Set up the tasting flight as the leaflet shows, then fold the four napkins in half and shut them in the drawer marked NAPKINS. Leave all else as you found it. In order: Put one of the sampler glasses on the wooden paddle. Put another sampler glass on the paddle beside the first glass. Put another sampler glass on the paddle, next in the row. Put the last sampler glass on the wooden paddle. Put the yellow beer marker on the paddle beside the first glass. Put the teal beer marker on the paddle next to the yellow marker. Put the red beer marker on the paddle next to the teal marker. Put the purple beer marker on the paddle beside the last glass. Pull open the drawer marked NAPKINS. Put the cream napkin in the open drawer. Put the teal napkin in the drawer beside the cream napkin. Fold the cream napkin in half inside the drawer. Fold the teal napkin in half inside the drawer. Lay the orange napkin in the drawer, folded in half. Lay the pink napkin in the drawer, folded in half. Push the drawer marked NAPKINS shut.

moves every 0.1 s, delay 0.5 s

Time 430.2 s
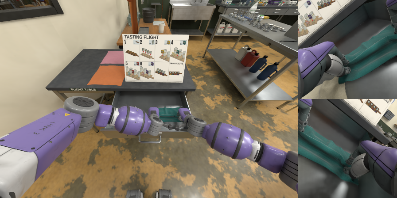C549 R555652339500598521500479598001t516546622i520560628m504564630r489567627e606581257 L513652340500598521500521402010t515451622i520438628m504413631r488418628e448572297 E500550

Rm500504500r500504500 Lm500496499
Rm500505501r500504500 Lm500496499r500497499
Rm500505501r500503500 Lm500495499
Rm500505500r500504500 Lr499497499
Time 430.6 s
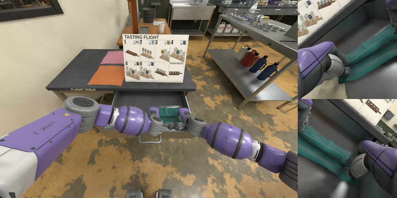C549 R555652339500598521500479598004t516546622i520560628m504570631r489573628e607581257 L513652340500598521499521402014t515451622i520438628m504407630r489414627e448572297 E500550

Lm500496499r499496499
Rm500504500r500503500 Li500498500m500496499r499496499
Rm500505500r500503500 Lm500496499r500496499
Lm500496499r500495499
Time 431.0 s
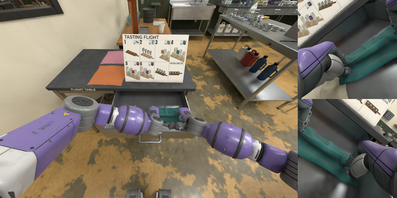C549 R555651339500598521500479598007t516546622i520560628m504575631r489578628e607581257 L513651340500598521500521402016t515451622i520437628m504402629r489410627e448572297 E500550

Rm500504500r500503499 Lm500496499r500495499
Rm500504500 Lm500496499r500495499
Rm500504500r499503499 Lm500496499r500496499
Rm500504500r499504500 Lm500496498r500496499
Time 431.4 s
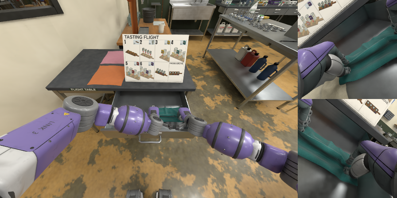C549 R555651339500598521500479598009t516546622i520560628m504580631r489581628e607581257 L513651340500598521500521402019t515451622i520437628m504397628r488405626e448572297 E500550

Rm500504499r499505500 Lr500497499
Rr500505500 Lm500496498r500497499
Rm500504499 Lm500496499r500497499
Rm500505500r500503499 Lr500497499
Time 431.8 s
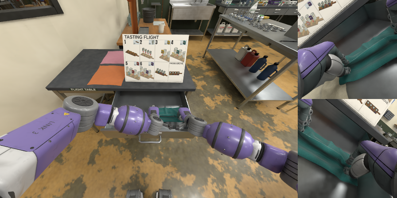C549 R555651339500598521500479598012t516546622i520560628m504585631r489584627e607581257 L513651340500598521500521402021t515451622i520438628m504392627r488400625e448572297 E500550

Rm500505500 Lr500497499
Rm500505499r500502499 Lr500497499
Rr500504499
Rm500504499r500504499 Lr500498499
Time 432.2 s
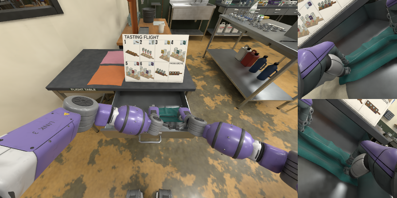C549 R555651339500598521500479598014t516546622i520560628m504590630r488590627e607581257 L513651340500598521500521402023t515451622i520438628m504388625r488396623e448572297 E500550

Rm500504499r500504499 Lr500498499
Rm500505499r500504499
Rm500504499r500504499 Lr499497499
Rm500504499r500504499
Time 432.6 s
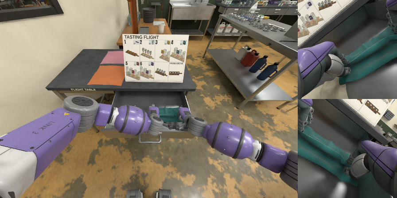C549 R555651339500598521500479598017t516546622i520560628m504596630r488593626e607581257 L513651340500598521500521402024t515451622i520438628m504385624r487392622e448572297 E500550

Rm500504499r500504499 Lr500498499
Rm500504499r500504499 Lr500498499
Rm500504499r499504499 Lr500498499
Rm500504499
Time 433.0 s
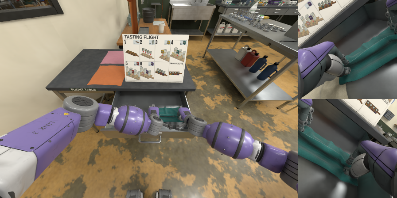C549 R555651339500598521500479598020t516546622i520560628m504601629r488598625e607581257 L513651340500598521500521402024t515451622i520438628m504385624r487390621e448572297 E500550

Rm500504499r500503499
Rm500504499r500503499
Rm500503499
Rm500503498r500503499
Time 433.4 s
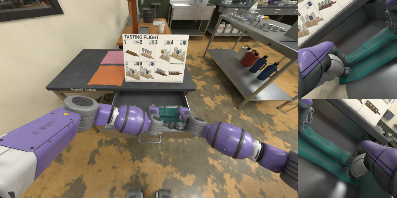C549 R555651339500598521500479598022t516546622i520560628m504605628r488602624e607581257 L513651340500598521500521402024t515451622i520438628m504385624r487387620e448572297 E500550

Rm500503498r500502499
Rm500503498r500502499
Rr500502499
Rr500503499
Rm500501500r500503499
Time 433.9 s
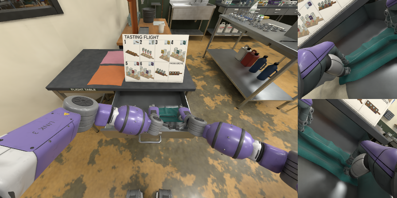C549 R555651339500598521500479598025t516546622i520560628m504611626r487607623e607581257 L513651340500598521500521402024t515451622i520438628m504385624r487386620e448572297 E500550

Rr500502499
Rr500502499
hold
Rr500502499
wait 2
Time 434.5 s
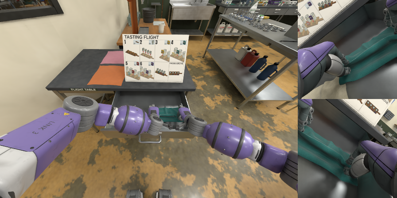C549 R555651339500598521500479598027t516546622i520560628m504615624r487612621e607581257 L513651340500598521500521402024t515451622i520438628m504385624r487386620e448572297 E500550

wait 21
R500499501t499469503i501516496m500460502r500462502 L500499501499500500500t500529502i501497495m500538502r500536503
R500498502498500500500t500457502i502524494m500469503r500471503 L500499502t501539500i502483495m500538501r500530503
R500498503t500463501i501522496m500476500 L500498503498500500500t501538500i501478496m500525499r501522501
R500498503498500500500t500486499i501512499m500496498r501496499 L500498503498500500500t500520499i500482499r501504498
R500498502498500500500t499500500i500502502 L500498503498500500500t499505501i500493501
R500499503t500504500 L500499503r500501499
R500500503499500500500 L500499503499500500500i500501501
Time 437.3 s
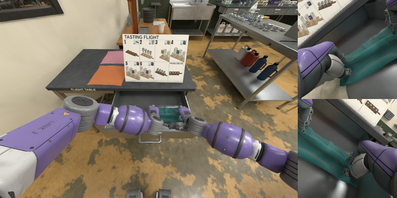C549 R555651339500598520500480598033t515533624i520567627m504595627r487594623e607581258 L513651340500598520500520402026t515463624i520438627m504405627r487405623e448572298 E500550

R500499504499500500500t500501500 L500499503499500500500
R500499504499500500500 L500499503499500500500t500499500
R500499503499500500500 L500500504499500500500
R500500503499500500500 L500500504498500500500
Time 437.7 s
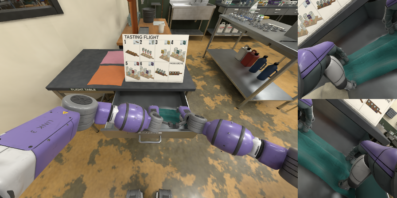C549 R555650340500599517500483599058t515510624i521583625m504583625r488583622e607580259 L513650342500599517500517401057t515490624i521417625m504418625r488417621e448570298 E500550

R500500503498500500500 L500499503
R500500503 L500499503
R500499504 L500500503499500500500
R500499504499500500500 L500500503
